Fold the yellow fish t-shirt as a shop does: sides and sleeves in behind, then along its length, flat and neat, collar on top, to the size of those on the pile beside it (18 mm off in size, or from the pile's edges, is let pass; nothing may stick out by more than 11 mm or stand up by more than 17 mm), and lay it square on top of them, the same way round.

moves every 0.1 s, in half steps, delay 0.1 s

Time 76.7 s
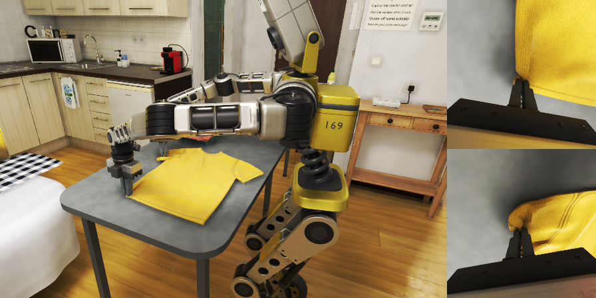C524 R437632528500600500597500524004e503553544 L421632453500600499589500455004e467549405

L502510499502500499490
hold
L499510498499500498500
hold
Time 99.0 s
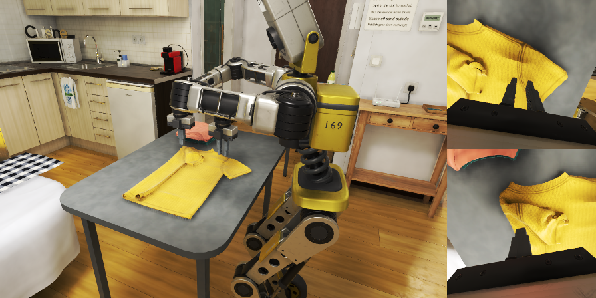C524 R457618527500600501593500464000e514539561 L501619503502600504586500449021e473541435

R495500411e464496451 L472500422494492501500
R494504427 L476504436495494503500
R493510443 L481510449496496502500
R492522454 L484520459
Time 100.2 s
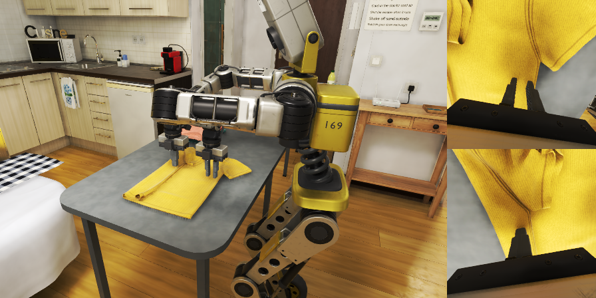C524 R454630501500600500593500464000e503546545 L492630480501600500589500454021e468545419

R500516500 L500516500
R500510500 L500510500
L500504500500500500497
L500504500500500500509
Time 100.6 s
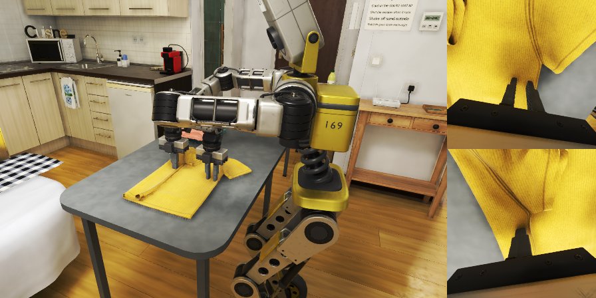C524 R454632501500600500593500464000e503547545 L492632480500600500589500454019e468546420

L500504500
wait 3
R500506500
hold
hold
R500508500 L500506500
hold
L500504500
R500506500
hold
L500506500
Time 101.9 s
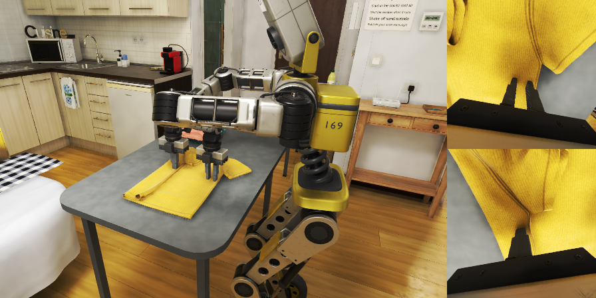C524 R454632501500600501593500464000e503548545 L492632480500600500589500454019e468546420

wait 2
R498506501
hold
R496506502 L500504500
hold
R496504505
R492504506 L500506500
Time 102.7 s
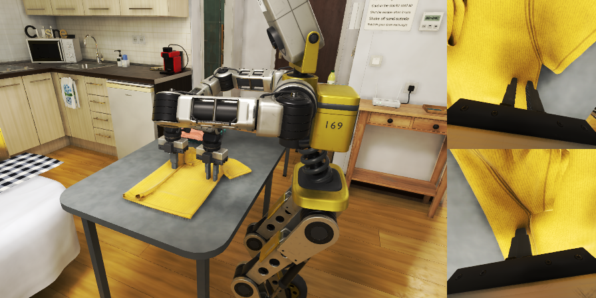C524 R453632502500600500593500464000e503548545 L492632480500600500589500454019e468546420

R489506505
R489506505
R488504506 L500504500
R486506507
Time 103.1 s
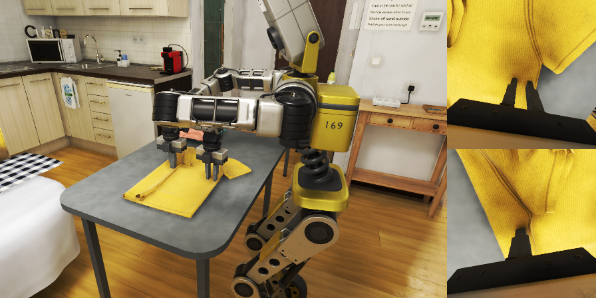C524 R451632503500600500593500464000e503548544 L492632480500600500589500454019e468546420

R486506507 L500506500
R486504507
R486506507
R486506507
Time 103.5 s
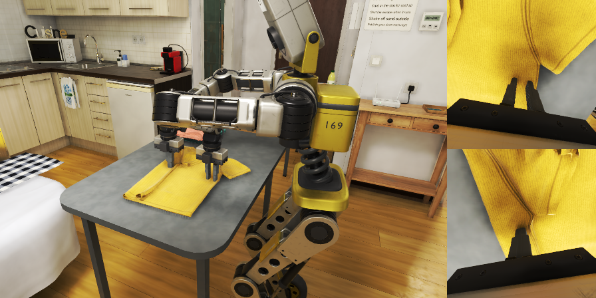C524 R448632504501600500593500464000e502549542 L492632480500600501589500454020e468546420

R486504507
R488506506
hold
hold
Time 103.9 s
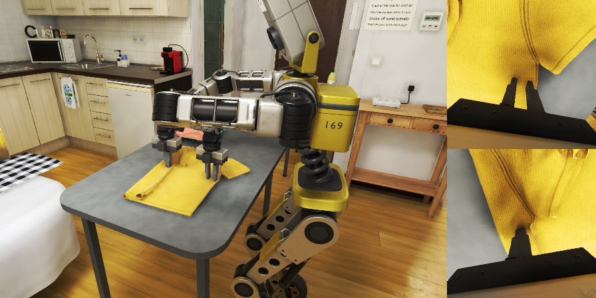C524 R446632504501600500593499464000e502550541 L492632480500600501589500454020e468546420

hold
R496502502 L500502500
R496500502 L500498500
R496494502 L500494500
R499488503 L502488499497500499500
R501484502 L500484500
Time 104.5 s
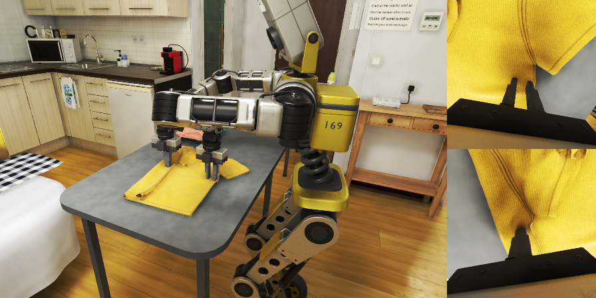C524 R446631505500600500593500464000e502549542 L492631480500600500589500454020e468545420

R502482499500500500510 L498482501
R504474500500500500507 L497476495
R508464503500500500509 L496468488500500500503
R516456505 L494462480
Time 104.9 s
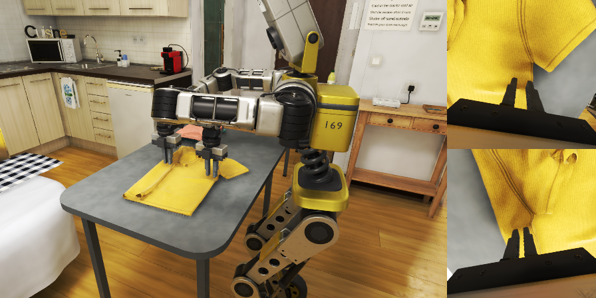C524 R447626505500600500593500464004e503545544 L492626480501600499589499454020e468542418

R522456507500500500504 L494462474
R525464510 L491470469
R531474511500502500503 L488480463500498500503
R539482516500504500500 L485486454500496500500
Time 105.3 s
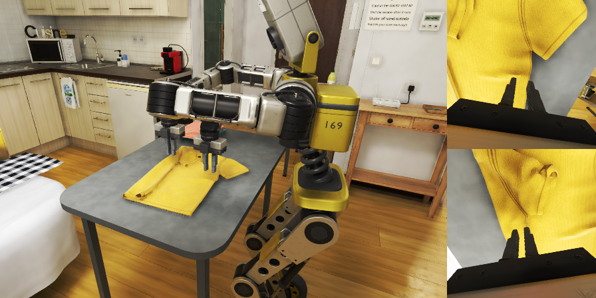C524 R452617507500600500593500464015e506540550 L490619474500600500589500455026e467537410

R551486521500506500504 L483492444500496500500
R562488525500506500500 L479494437500496500500
R569490525499504498504 L475494430500494500504e511486425
R574490523499504498500 L473494426498494501500
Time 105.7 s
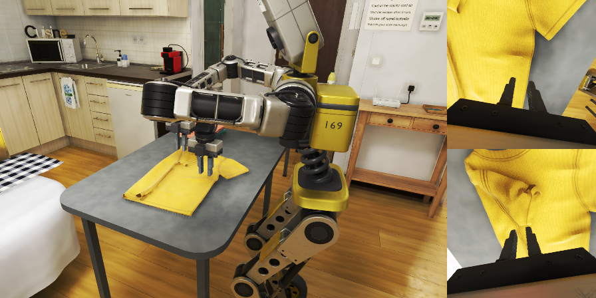C524 R464614511499600500592501460023e514535560 L486617461500600500591500458030e468535394

R578492521500506500504e545478544 L473494426498494501500
R578494516502506499500 L475496430499496498500
R575496511501506497503 L478498435499496498505
R568498501 L482500446498494501500
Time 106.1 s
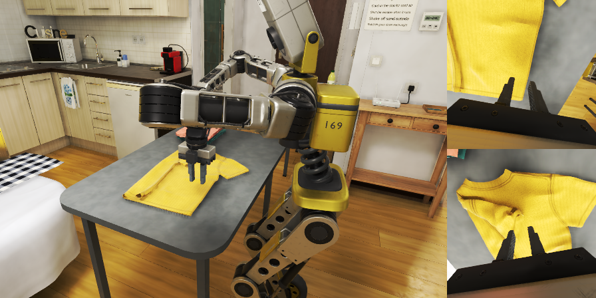C524 R481612515499600501590501456030e523532569 L480616445501600500592499461035e473534377

R561500491499504498500 L485500458
R557502484500506500500 L486502464500498500500
R554506479500506500500 L487504471
R552510478499506498500 L489506474
